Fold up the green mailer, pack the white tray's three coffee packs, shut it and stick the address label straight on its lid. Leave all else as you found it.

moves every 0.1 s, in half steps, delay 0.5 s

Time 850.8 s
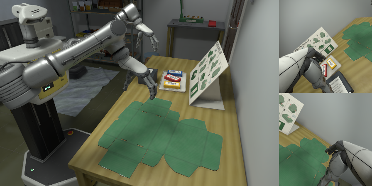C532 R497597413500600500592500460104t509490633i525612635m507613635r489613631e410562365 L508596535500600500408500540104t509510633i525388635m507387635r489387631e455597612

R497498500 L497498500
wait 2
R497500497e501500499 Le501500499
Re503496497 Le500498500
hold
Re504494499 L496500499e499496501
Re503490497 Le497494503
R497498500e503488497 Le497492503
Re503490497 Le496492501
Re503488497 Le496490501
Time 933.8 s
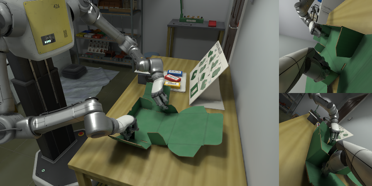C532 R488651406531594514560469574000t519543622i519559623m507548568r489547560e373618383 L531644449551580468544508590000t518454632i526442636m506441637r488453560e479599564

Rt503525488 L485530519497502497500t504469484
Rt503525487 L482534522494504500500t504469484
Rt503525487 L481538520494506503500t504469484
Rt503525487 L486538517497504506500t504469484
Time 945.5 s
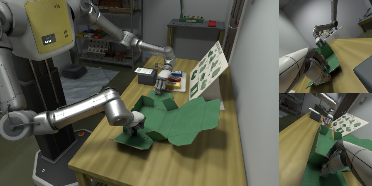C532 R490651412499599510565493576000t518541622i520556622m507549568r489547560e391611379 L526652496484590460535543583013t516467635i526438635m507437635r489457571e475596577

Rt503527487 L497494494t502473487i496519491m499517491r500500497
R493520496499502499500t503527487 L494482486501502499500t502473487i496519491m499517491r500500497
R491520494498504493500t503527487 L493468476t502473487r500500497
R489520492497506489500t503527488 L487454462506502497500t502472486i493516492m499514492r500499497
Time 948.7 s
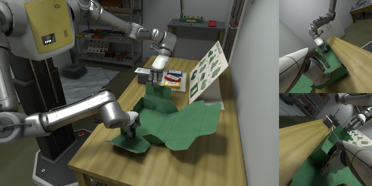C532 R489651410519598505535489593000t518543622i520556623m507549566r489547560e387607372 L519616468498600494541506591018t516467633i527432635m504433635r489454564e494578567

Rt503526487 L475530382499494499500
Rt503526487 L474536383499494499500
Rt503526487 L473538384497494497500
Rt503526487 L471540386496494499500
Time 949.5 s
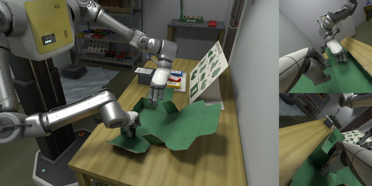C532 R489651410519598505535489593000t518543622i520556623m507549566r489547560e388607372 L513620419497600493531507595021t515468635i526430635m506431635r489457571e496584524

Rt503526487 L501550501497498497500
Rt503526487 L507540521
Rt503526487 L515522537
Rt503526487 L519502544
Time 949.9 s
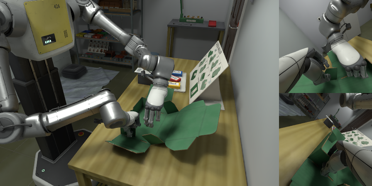C532 R489651410519598505535489593000t518543622i520556623m507549566r489547560e388607372 L507630396497600493529508595021t515468635i526430635m507431635r489457571e491585505

Rt503526487 L516468532
Rt503526487 L507438515
Rt503526487 L512438534499502496500t500501500
Rt503526487 L525458569497506489500
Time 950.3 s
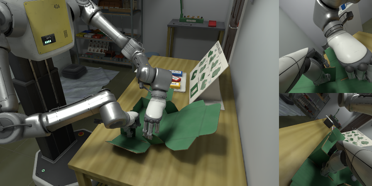C532 R489651410519598505535489593000t518543622i520556623m507549566r489547560e388607372 L508639397498600492528509596021t515468635i526430635m507431635r489457571e489589507

Rt503526487 L537478594496508487500
Rt503526487 L541492604496508485500
Rt503526487 L543502608496508485500
Rt503526487 L543502608496510485500
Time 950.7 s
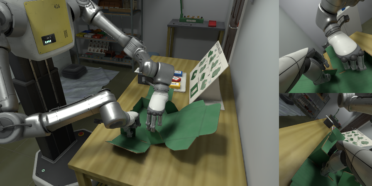C532 R489651410519598505535489593000t518543622i520556623m507549566r489547560e388607372 L511631403499600491528509596021t515468635i526430635m507430635r489457571e493587515

Rt503526487 L541502607496510485500
Rt503526487 L540504603496508485500
Rt503526487 L532522584496506487500
Rt503526487 L522540558497504492500
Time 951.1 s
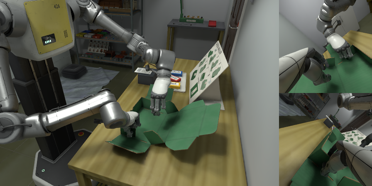C532 R489651410519598505535489593000t518543622i520556623m507549566r489547560e387607372 L519626424510599487534509594022t515469635i526430635m507430635r489457571e495587537

Rt503526487 L513532529
Rt503526487 L504512507
Rt503526487 L499502499501500499500
Rt503526487
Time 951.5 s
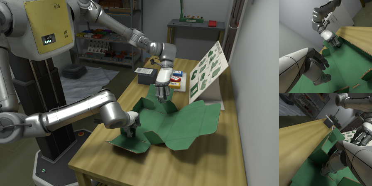C532 R489651410519598505535489593000t518543622i520556623m507549566r489547560e388607372 L529627446521596481541509591022t515469635i526430635m507430635r489457571e493586557

Rt503526487
Rt503526487 L499502499
Rt503526487 L499516499504500501500
Rt503526487 L499534499508498500500
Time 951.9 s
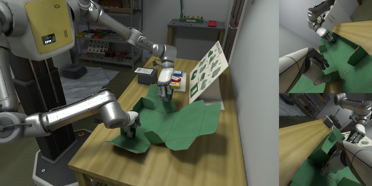C532 R489651410519598505535489593000t518543622i520556623m507549566r489547560e388607372 L531632452523595480543508590022t515469635i526430635m507430635r489457571e491587560

Rt503526487 L499542499511498500500
Rt503526487 L497540500511498500500
Rt503526487 L497524500
Rt503526487 L499508499
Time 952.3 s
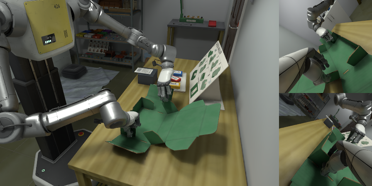C532 R489651410519598505535489593000t518543622i520556623m507549566r489547560e388607372 L531633452523595481543508590022t515469635i526430635m507430635r489457571e491587559

Rt503526487
Rt503526487
Rt503526487 Lt501497500i500501500m500501500
Rt503526487 Lt501494500i500505500m500504500
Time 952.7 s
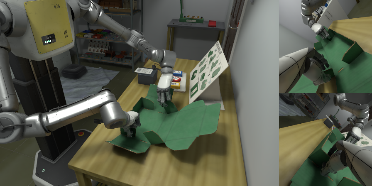C532 R489651410519598505535489593000t518543622i520556623m507549566r489547560e388607372 L531642453523597488541501591022t515469635i526430635m507430635r489457571e491589556

Rt503526487 Lt501494500m500504500
Rt503526487 Lt501494500i500505500m500505500
Rt503526487 Lt501495500i500505500m500505500
Rt503526487 Lt501495500i500505500m500505500
Rt503526487 Lt501495500i499506500m500505500
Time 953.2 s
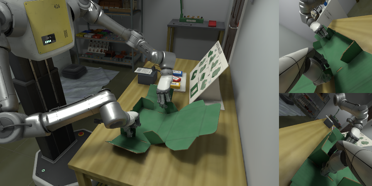C532 R489651410519598505535489593000t518543622i520556623m507549566r489547560e388607372 L531642453523597488541501591020t516467635i526431635m507431635r489457571e491589556

Rt503526487 Lt501495500i499506500m500505500
Rt503526487 Lt500499500i500505500m500505500
Rt503526487 Lt501487495i499506497m499505497r500500499
Rt503526487 Lt503472487i497511494m498510493r500500497
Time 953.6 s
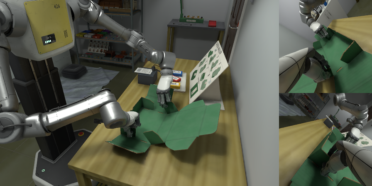C532 R489651410519598505535489593000t518543622i520556623m507549566r489547560e388607372 L531642453523597488541501591006t517460635i526438636m507438635r489457571e491589556

Rt503526487 Lt505460478i495516491m498515490r500500497
Rt503526487 Lt505464481r500500497
Rt503526487 Lt504465481i497519491m498517491r500500497
Rt503526487 Lt504465481r500500497
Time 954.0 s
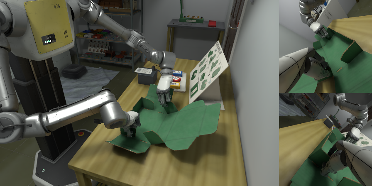C532 R489651410519598505535489593000t518543622i520556623m507549566r489547560e388607372 L531642453523597488541501591000t517459635i526443636m507442636r489457571e491589556

Rt503526487 Lt504465481r500500497
Rt503526487 L497500500t504465481i494516492m497516491r500499497
Rt503526487 L492508503497500489500t504464481i493516493r500499497
Rt503526487 L487516504490500476500t504464481
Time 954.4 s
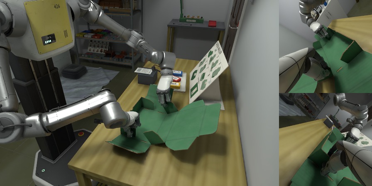C532 R489651410519598505535489593000t518543622i520556623m507549566r489547560e388607372 L531642453523597488542501591000t518455634i521442635m509442634r489457567e491589556

Rt503526487 L480522509487500471500t504465481i496517492r500499498
Rt503526487 L476528510488500472500t504465481
Rt503526487 L475534509490500479500t503465481i499518491r500498499
Rt503526487 L473538507493500485500t503465481i503519492
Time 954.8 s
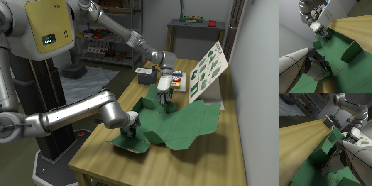C532 R489651410519598505535489593000t518543622i520556623m507549566r489547560e388607372 L531642453525596488541501591000t518455634i526443635m505442635r489456563e489590558

Rt503526487 L476542507497498492500t505464481i502518492m502515492
Rt503526487 L480546509t505464480m502514493
Rt503526487 L487544507501498504500t505464480
Rt503526487 L492538506503498508500t505464481
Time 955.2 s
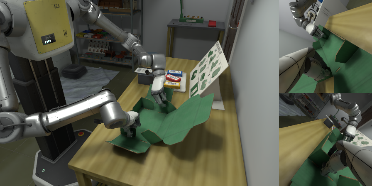C532 R489651410519598505535489593000t518543622i520556623m507549566r489547560e388607372 L526645454543588479542501591000t518456634i518443635m503443634r489455561e480597565

Rt503526487 L496526504t505464481
Rt503526487 L499520504503500506500t505464481
Rt503526487 Lt505464481
Rt503526487 Lt505464481
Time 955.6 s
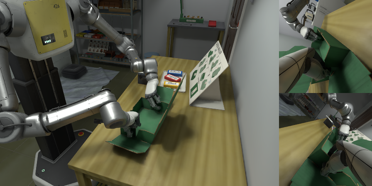C532 R489651410519598505535489593000t518543622i520556623m507549566r489547560e388607372 L521651455548584477542501591000t518456634i519443635m507443633r489453560e474602567

R496522496500502497500t503526487 Lt505464481
R493522493510520496500t503526487e464526520 Lt505464481
R493520490524538493500t503526487e438542535 Lt505464481
R493522490528546497500t503526487 Lt505464481
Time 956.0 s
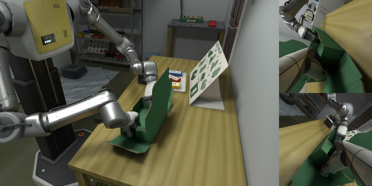C532 R489651410519598505535489593000t518543622i520556623m507549566r489547560e388607372 L521653456546586477542501591000t517456634i519443635m508443633r489453560e474602567

R493522493530544507500t503526487 Lt505464481
R496522496529532525500t503527486 L500516503t505464481
R501524499523514539500t503527486 L500514503t505464481
R503526500515488534500t503528486 L500514503t505464481
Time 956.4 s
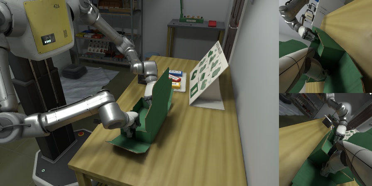C532 R489651409522597508544483588000t518542622i520556623m507550567r489547560e382611375 L521653456546586477542502591000t517456634i519443635m508443633r489453560e474602567

R500530500509468522500t504528485 L499514501t505464481
R499532501503458517500t504528485 Lt505464481
R499530501499456516500t504528485 Lt505464481
R496528501500470514500t504527486 Lt505464481
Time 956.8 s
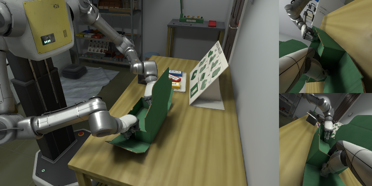C532 R488651409515596522567474569000t518541623i520556623m507549568r489547560e381613378 L520653456546586477542501591000t517456634i519443635m508443633r489453560e474602567

R494524500t504527486 Lt505464481
Rt503526486 Lt505464481
Rt503526486 Lt505464481
Rt503526486 Lt504470486i503516493m498511495
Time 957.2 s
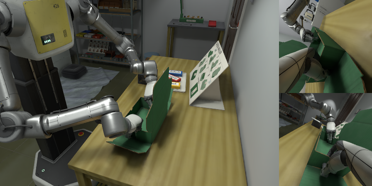C532 R489651409500597523551480584000t518542623i520556623m507548567r489547558e394605373 L520653456546586477542501591000t517456634i519443635m508443633r489453560e474602567

R493524499507500507500t503526486 L500512500t501488496i502506498m499505498
R494524497511500508500t503526486 L499510501t500501500i498500500m501500500
R494524497510500510500t504527486 L499506501m501499500
Rt504527486 L501504501i498499500m500499500
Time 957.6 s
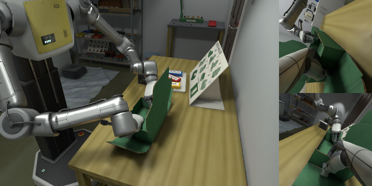C532 R489651409495598522544483588000t518542623i520556623m507549566r490547558e397604373 L520653456546586477542501591000t517456634i519443635m508443633r489453560e474602567

R493526496t504527486 L503500500t500500499m500499500
Rt504527486 L500494500t500503500i500496500m500497501r500501503
Rt504527486 L493470502t499507499i501492500m500493501r500502505
Rt504527486 L485442507t498510500i502488501m500489502r500501506
